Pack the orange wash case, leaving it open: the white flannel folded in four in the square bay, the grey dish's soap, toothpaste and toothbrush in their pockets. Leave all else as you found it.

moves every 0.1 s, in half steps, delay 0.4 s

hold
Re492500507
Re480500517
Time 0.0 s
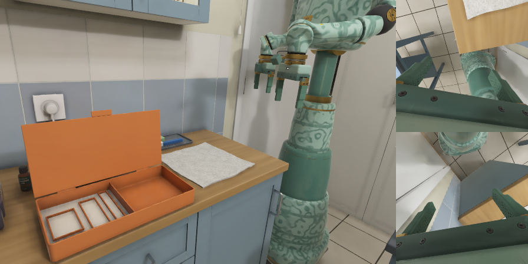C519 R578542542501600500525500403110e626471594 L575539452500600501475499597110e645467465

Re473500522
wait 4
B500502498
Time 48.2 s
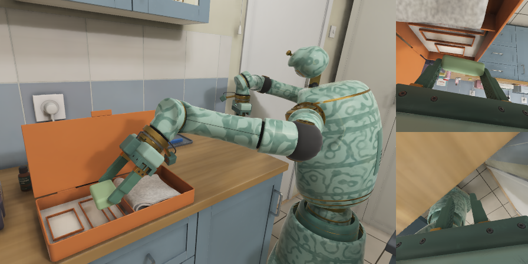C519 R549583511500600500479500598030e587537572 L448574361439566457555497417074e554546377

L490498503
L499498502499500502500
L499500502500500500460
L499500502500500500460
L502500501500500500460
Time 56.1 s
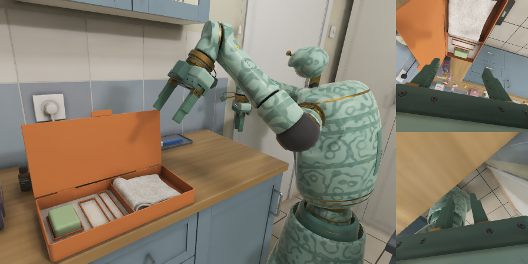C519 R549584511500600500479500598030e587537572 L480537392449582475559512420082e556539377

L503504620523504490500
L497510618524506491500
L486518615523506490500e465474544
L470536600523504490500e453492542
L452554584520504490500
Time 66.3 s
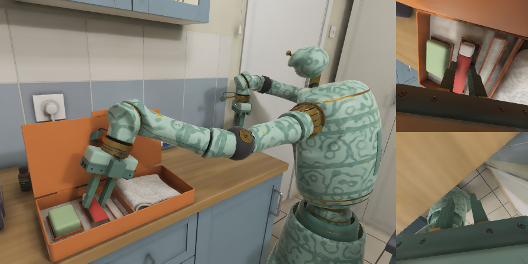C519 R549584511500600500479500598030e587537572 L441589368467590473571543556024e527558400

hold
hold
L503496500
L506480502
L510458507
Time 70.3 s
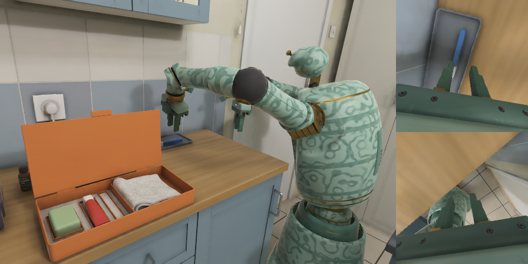C519 R549584511500600500479500598030e587537572 L476574477496594535564529429031e530520408

hold
hold
hold
L501498498
L500498497
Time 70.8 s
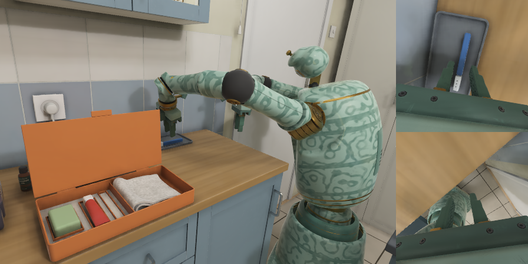C519 R549583511500600500479500598030e587537572 L473580481503593537561527426031e526522414

hold
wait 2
L501514506500500500496
L499528512
L500538513
L501536508
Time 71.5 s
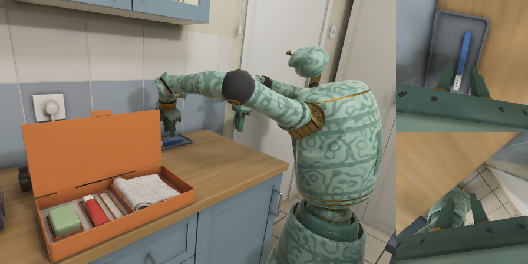C519 R549584511500600500479500598030e587537572 L473580481503593537561527426031e526522414

L502530507
L502520504
L502510501
L500502500
hold
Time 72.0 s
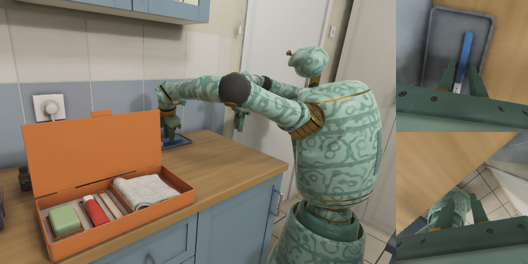C519 R549584511500600500479500598030e587537572 L473588483503593537561527426027e524524416

hold
L503498500500500500474
hold
hold
L500500500
hold
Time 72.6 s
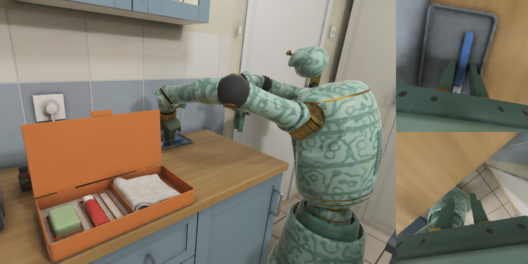C519 R549584511500600500479500598030e587537572 L473591484503593537561527426027e523526416

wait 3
L500478497
L502454491500498500500
L515434476500492500500
L530426460500486500500
L542428444501478498500
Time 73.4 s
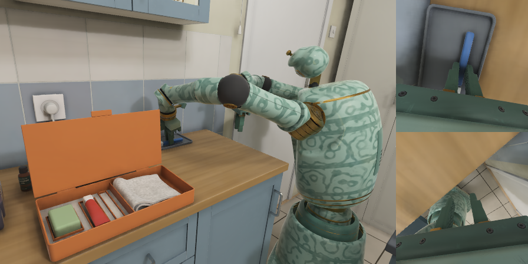C519 R549584511500600500479500598030e587537572 L473590484503593537561527426013e523525416

L552434434500474497500
L557436430498474496500
L557438430498472496500
L554440428498470496500
L549444422498470496500e549530444
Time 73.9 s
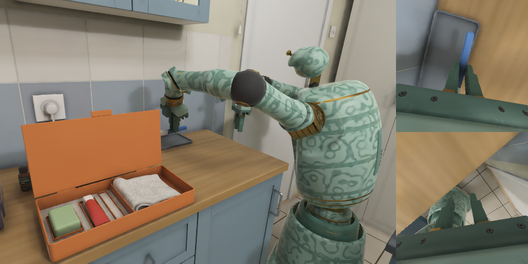C519 R549584511500600500479500598030e587537572 L479573474498593538570528435013e531522406

L533458420498472496500e538538456
L519470422498472496500e525548466
L508480419497470498500e523542472
L497488408497468498500
L490494397497466498500
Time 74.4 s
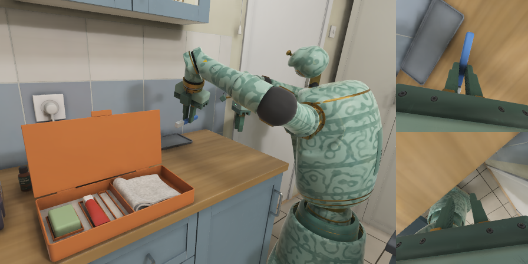C519 R549584511500600500479500598030e587537572 L492558455490592537585527455013e545529387

L484498391498464496500
L481498388498464499500
L478498389498462499500
L478498389498462499500e530494490
L476500392498462499500
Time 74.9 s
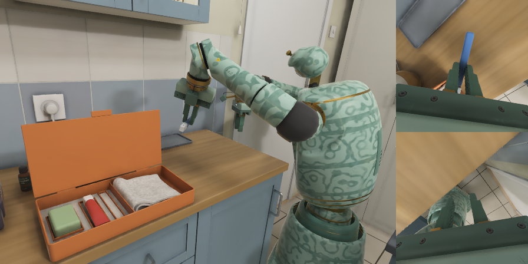C519 R549583511500600500479500598030e587537572 L492554432482593532595525481013e555535379

L469508394498462499500
L456520402497464498500
L442530414496464499500
L430542430497466500500
L423548442497468500500
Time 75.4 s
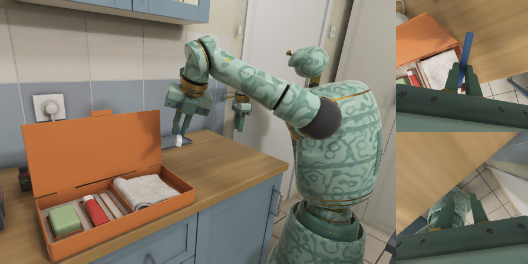C519 R549584511500600500479500598030e587537572 L485554403475593525596523514013e564532375

L420552450496470502500e427554528
L419552454496472502500e412582541
L424550455498474503500
L434552458499474502500
L447544470498478499500
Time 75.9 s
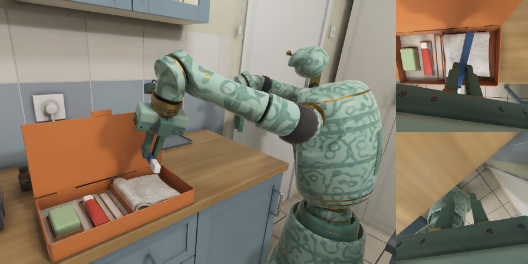C519 R549583511500600500479500598030e587537572 L468565384471594516589520542013e554536379

L463526480496484499500
L481512488496492499500
hold
hold
L500498500
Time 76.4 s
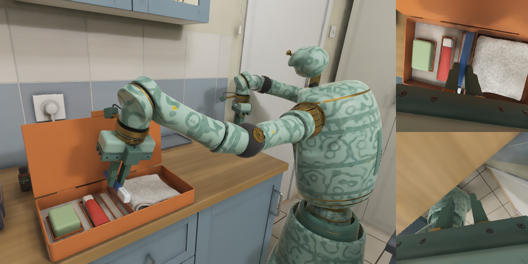C519 R549584511500600500479500598030e587537572 L451578374468594511578520559013e531553395

hold
hold
L502514504
L502528507502500501500
L504530505
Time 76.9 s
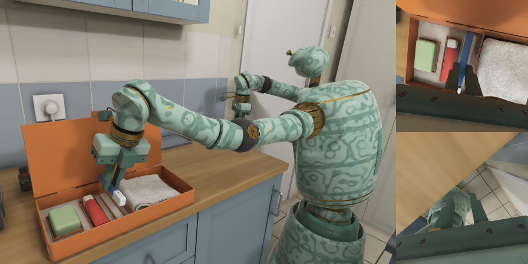C519 R549584511500600500479500598030e587537572 L449579374468595508577520561013e528551399

L504522505503502502500
L503518502
L503518500
L500516500
L500514500
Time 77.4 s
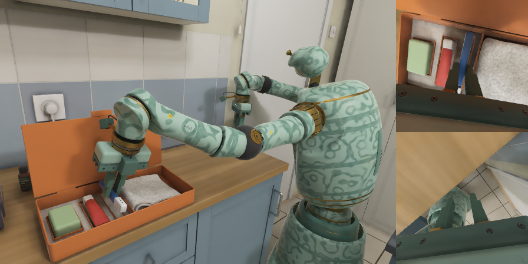C519 R549584511500600500479500598030e587537572 L449584374468594509577520561013e531555396

hold
hold
hold
hold
L504500498498500499500
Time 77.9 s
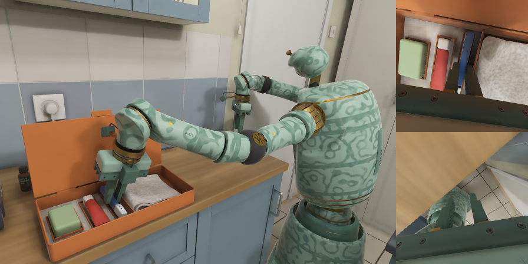C519 R549584511500600500479500598030e587537572 L449589375467594510577520561013e533557393

hold
L502504497498498499500
L501506498
hold
hold
L501500498500500500510
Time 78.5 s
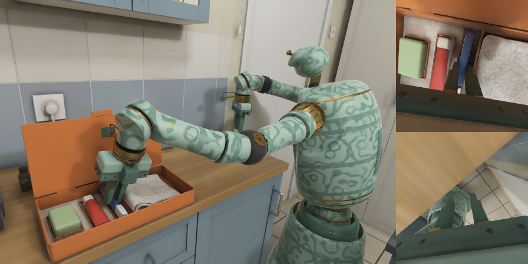C519 R549584511500600500479500598030e587537572 L450589374468594509577520561013e533557393

L501500498500500500505
hold
L500500500
L500496500
L504480501
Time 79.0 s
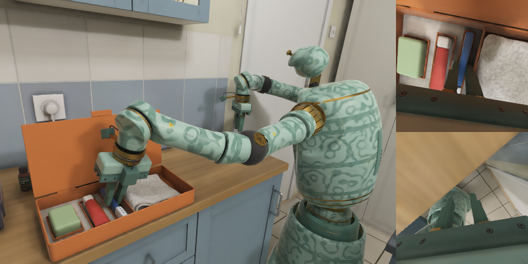C519 R549584511500600500479500598030e587537572 L450590374468594509576520561022e533558393

L510458500
L516434502
L522420507
L538418519
L553424530
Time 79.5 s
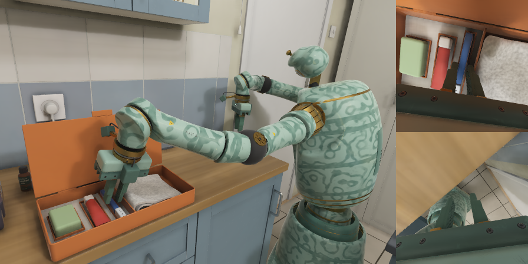C519 R549584511500600500479500598030e587537572 L450587374468594509576520561018e533557393

L553440530
L542458527502502497500
L525480516
hold
hold
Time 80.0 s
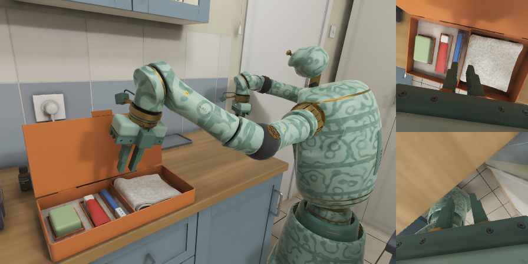C519 R549584511500600500479500598030e587537572 L459567378467594507576522561018e539551387

hold
hold
hold
hold
hold
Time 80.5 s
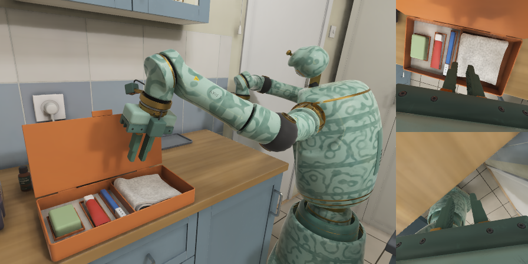C519 R549584511500600500479500598030e587537572 L463564380468595509577520561018e546543382

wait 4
L503498500
hold
hold
L502500501
hold
hold
hold
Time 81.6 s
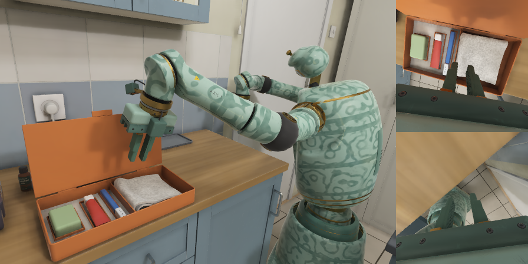C519 R549584511500600500479500598030e587537572 L463564380469595509577520561018e546543382

hold
hold
hold
hold
hold
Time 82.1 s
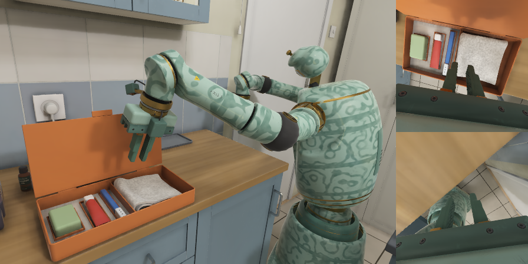C519 R549584511500600500479500598030e587537572 L463564381469595509577520561018e546542382

done
